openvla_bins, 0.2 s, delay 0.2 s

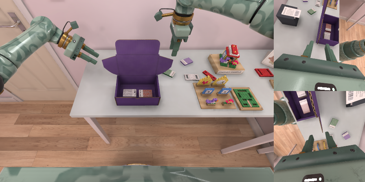R 162 -183 552, 0 58 81, 1 -81 58, 40. L -201 -158 599, 74 39 54, -1 82 -58, 39. Base. Head 0 55. Camera 611, 0 -57 -82

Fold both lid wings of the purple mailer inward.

128 128 128 128 128 128 93 128 128 128 128 128 128 91 128 128 128 128 128
